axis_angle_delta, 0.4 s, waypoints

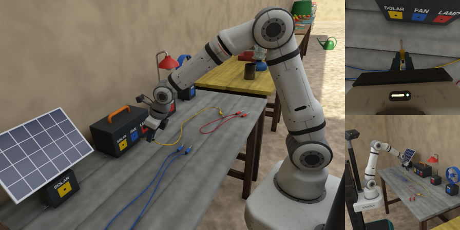R 553 254 97, 37 15 -92, 38 -92 1, 12. Base. Camera -68 696 581, 65 -60 -46, -71 -70 -8

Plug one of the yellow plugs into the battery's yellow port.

position: 3.0 4.4 -3.6; rotation: 0.22 -0.53 -0.82 11.7; gripper: 0.0
base: 0.0 0.0 0.0
